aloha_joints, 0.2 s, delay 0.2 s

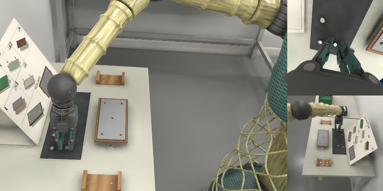R joints 106 23 44 66 122 63 -35, 943 -213 41, 0 0 -100, -90 43 0, 22. Torso joints 636. Base. Camera 1141 586 918, -40 -66 -63, -89 45 9
[1.852, 0.399, 0.775, 1.160, 2.136, 1.093, -0.608, 0.20, 0.636, 0.000, 0.000, 0.000]

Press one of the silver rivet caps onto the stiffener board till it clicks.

[1.839, 0.398, 0.774, 1.156, 2.130, 1.081, -0.607, 0.20, 0.636, 0.000, 0.000, 0.000]
